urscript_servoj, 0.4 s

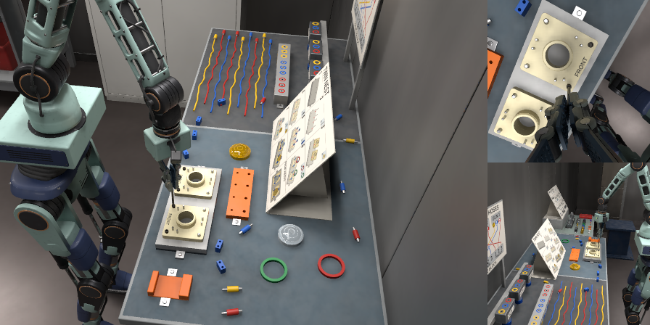R joints -3 19 -25 131 13 33 -163, 363 -115 142, -1 0 -100, -75 -66 1, 4. Torso joints 451. Base. Camera 589 -889 1001, -4 71 -70, 99 9 4
servoj([-0.0606, 0.3254, -0.4294, 2.2815, 0.2354, 0.5809, -2.8431])
rq_move(248)
set_torso([0.451])
set_base([0.000, 0.000, 0.0000])

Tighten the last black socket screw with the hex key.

servoj([-0.0578, 0.3300, -0.4272, 2.2819, 0.2399, 0.5771, -2.8442])
rq_move(255)
set_base([0.000, 0.000, 0.0001])
